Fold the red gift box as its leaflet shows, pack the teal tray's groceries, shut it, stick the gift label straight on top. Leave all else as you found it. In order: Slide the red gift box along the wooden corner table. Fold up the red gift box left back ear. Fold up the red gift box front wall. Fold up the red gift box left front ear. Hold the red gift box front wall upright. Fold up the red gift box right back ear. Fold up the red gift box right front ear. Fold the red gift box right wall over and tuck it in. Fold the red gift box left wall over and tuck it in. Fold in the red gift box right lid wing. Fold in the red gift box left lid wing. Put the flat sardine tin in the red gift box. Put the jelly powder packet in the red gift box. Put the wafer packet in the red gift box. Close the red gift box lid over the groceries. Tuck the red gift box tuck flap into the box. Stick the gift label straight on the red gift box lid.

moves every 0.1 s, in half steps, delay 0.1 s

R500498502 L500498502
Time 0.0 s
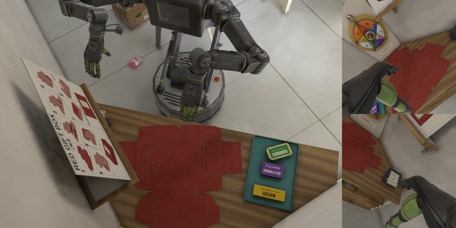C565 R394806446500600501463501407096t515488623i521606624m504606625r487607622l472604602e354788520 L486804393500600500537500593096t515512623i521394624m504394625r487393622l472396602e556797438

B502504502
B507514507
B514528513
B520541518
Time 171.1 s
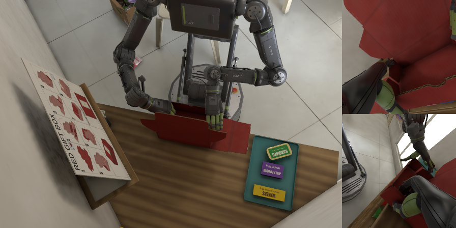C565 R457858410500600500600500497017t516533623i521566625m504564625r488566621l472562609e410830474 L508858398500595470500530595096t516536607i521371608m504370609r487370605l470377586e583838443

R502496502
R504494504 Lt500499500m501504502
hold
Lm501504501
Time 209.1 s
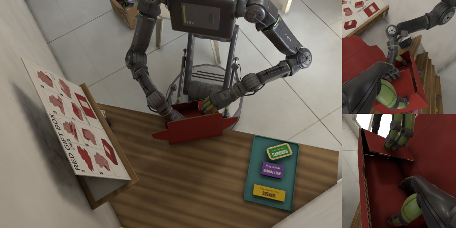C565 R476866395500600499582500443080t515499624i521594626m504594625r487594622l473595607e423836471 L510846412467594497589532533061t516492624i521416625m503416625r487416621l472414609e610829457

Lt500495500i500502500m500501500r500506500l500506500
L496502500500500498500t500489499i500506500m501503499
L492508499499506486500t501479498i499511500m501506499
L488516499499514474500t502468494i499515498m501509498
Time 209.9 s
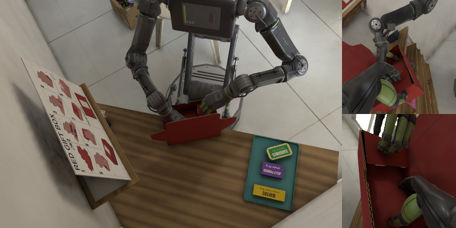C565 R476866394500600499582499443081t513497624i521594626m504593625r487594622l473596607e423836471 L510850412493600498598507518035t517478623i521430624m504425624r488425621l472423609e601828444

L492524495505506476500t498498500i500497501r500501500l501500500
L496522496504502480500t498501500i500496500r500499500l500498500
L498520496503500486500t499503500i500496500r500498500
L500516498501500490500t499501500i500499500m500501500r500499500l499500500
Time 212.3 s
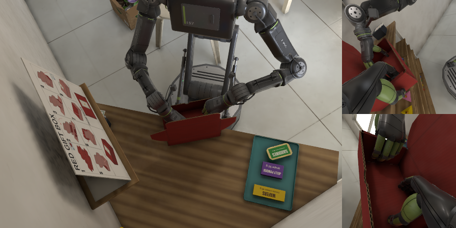C565 R476866394500600499582499443079t515500624i521594626m504594626r487594622l473596607e423836471 L513860411500600500600500507021t516468623i521431625m504432625r487435621l472435609e602828445

L500500502500504504500t501484495i500511497m500504499
L500498502499506506500t501482494i500512497m500505499
L500498502499506508500t501481494i500513497r500502499l501501500
L502498502501506508500t501480493r500503499
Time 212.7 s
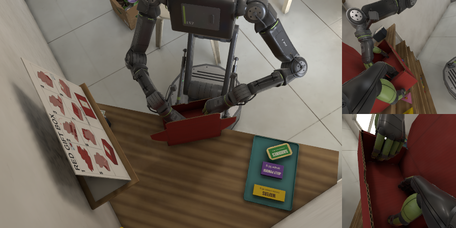C565 R476866394500600499582499443079t514500624i521594626m504594626r487594622l473596607e423836471 L513860411495600499600505504020t516468623i521432626m504433625r487436621l472435609e603828446

L502498502501506508500t501479492i500514496m500505498
L502498502499506508500i500516495m500506498
L502496502499506506500t500479492i500517495
L502496502499506506500t500478492
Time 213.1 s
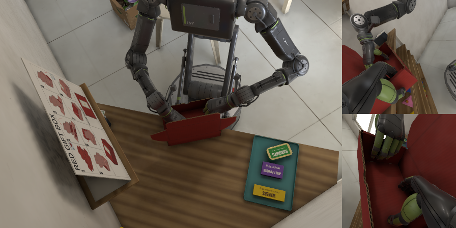C565 R476866394500600499582499443079t515500624i521594626m504594626r487594622l473596607e423836471 L514860411490599500599510500019t517466623i521431626m504433625r487437621l473436609e605827448

L502494502499504508500t500477491i499518495m500506498
Lt500476490i499519494m500507498r501502500l500501500
L498496502500502502500t500476489i499520493m500508497r501502500l500502500
Lt500475489i500520493r501502500
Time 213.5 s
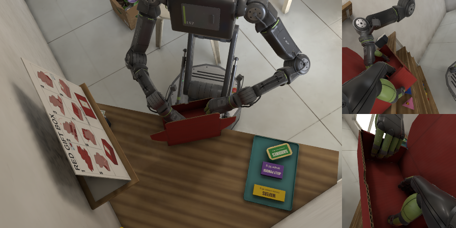C565 R476866394500600499582499443078t515500624i521594626m504593625r487594622l473596607e423836471 L514860411486599500599514498013t517463622i520434625m504436625r488438621l473437609e606827449

Lr500503499
L498496502t501475488i500519493m501506498
Rt501500500
Lt502477489i499518494m500506499r500501500l500502500
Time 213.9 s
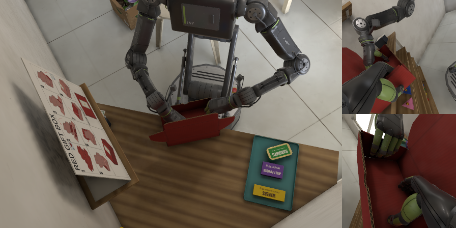C565 R476866394500600498582499443078t514500624i521594626m504593625r487594622l473596607e423836471 L514860411486599500599514497004t516458621i521438624m504440623r488441620l473438609e606827449

Li499519493m500506498r500501500
hold
R497484510m500502500r500501500 Lt501478489i500518493r500501500l500502500
R494460517502498498500t500499500i500501500 Lt501479490i500517494
R488436515507500493500t500492500i500508500m500508500r500508500l499506497 Lt501480491
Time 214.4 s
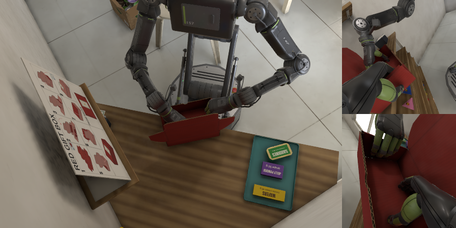C565 R476864395500600499582499443079t515500624i521594626m504594625r487595622l473596607e422835471 L514860411486599500599514497003t516458621i521439625m504441624r488442620l473441609e606827449

R487428511511502487500t500494500i500506500m500502500r500502500l500502499 Lt501481492
R486436503512510483500t500490499i500508499m500511500r500510500l499508496 L498498496500502500500
R486454499512522481500i500505499m500508500l500505497 L499498486500506500500i500516494
R486468497510530483500 L498498478500510500500
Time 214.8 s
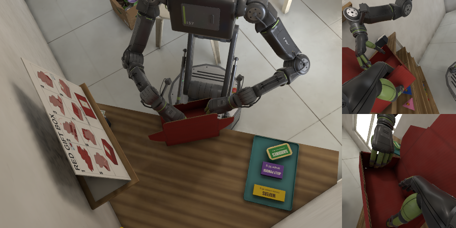C565 R473850396511599506579495439096t515490624i521603625m504602626r487603622l472602604e420832469 L514859410486599500599514496004t516458622i521439625m504441624r488442620l473442609e605827447

R488476497506532485500 L499498474500512500500
R490480497506532485500 L499498470500512500500
R492484499506532485500 L498496466500514500500
R494486497505532486500 L498496462500514500500
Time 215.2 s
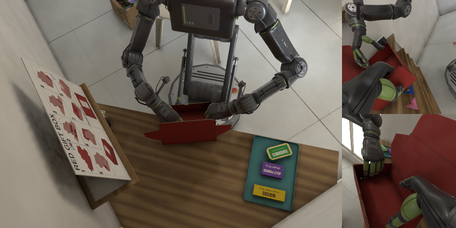C565 R472845395524597507561491421096t515488623i521604625m504606626r487607622l472604602e420835472 L514860403486599502598514488004t516459622i522439625m504441624r488442621l473442609e600827442

R498488498505532486500 L496498459498514500500t501482492
R500486498505532486500 L496498457498514498500
R502488500505532486500 L496498457500516498500
R504488500503534486500 L496498457500516500500
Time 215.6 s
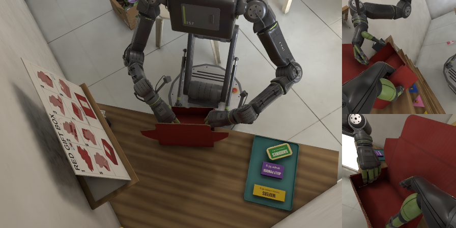C565 R472843394535594504539489408096t515488623i521604625m504606626r487607622l472604602e421838475 L513859394487599503596514477004t516459622i522440625m504441624r488442621l473442609e593825435

R506490499503534486500 L496498459500516500500
R508490499505532488500 L496498461500514500500
R508490499505532488500 L494498461498514500500
R512490497505532488500 L494498463498512500500
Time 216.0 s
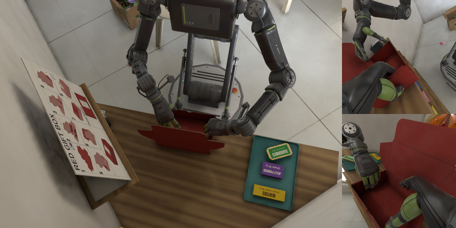C565 R474840393544590497513490401096t515488623i521604625m504606626r487607622l472604602e426842478 L512860385487599505593514466004t515459622i522440625m504441624r488441621l473441609e584822428

R513490495505532486500e512506501 L495498467500512500500
R515488494503534486500e500498496 L495498471500510500500t502482492i498514495m500506497r500502499
R517488494503534488500e501496494 L495498475498508500500
R519488492505532488500e507496489 L495498485498506500500
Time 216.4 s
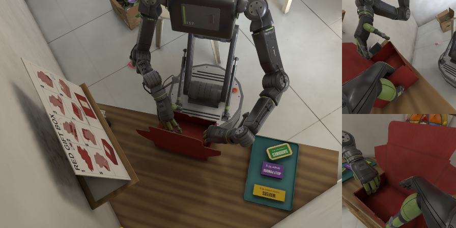C565 R477838391550585487487493401096t515488623i521604625m504606626r487607622l472604602e428842478 L511860377487599506590514458004t515459622i521440625m504441624r488441621l473441609e577819423

R521488490505532488500e512494483
R515490494503524490500e509496487
R506494499
hold
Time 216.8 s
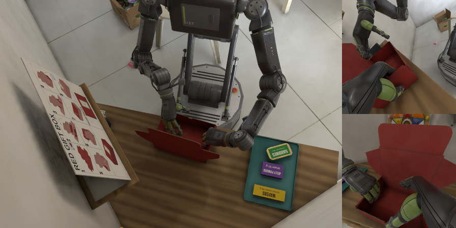C565 R480837389553582480467498406096t515488623i521604625m504606626r487607622l472604602e430842476 L511860376487599506589514456004t515459622i520440625m504441624r488442620l473441609e576818422

hold
hold
R500498502
R498500502 L499496506
R498500504 L501496506
